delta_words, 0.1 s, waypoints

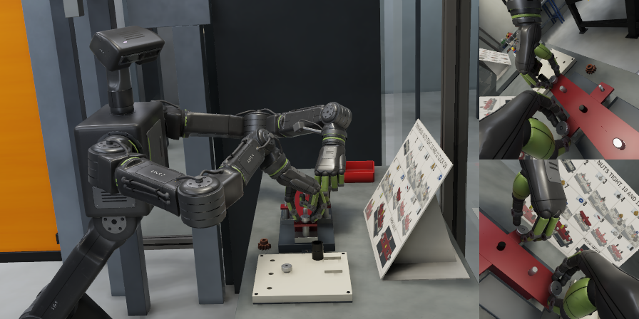R 118 615 1566, 0 100 0, 100 0 1, 23, tips 16 28 124, 24 67 126, 6 66 125, -10 41 58, -22 41 52. L 184 614 1687, 1 100 1, 33 -1 94, 23, tips 16 -28 124, 25 -66 126, 6 -65 125, -9 -41 57, -21 -41 52. Base. Camera 703, -2 28 96, 100 7 0

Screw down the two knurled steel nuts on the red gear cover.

R right 0 ccw 34 open 3t500499500i500500500m500502500r500500502l500499503 L right 0 tipnear 1 ccw 34 open 1t500500500i500500500m500500500r500500500l501500500 B500500500
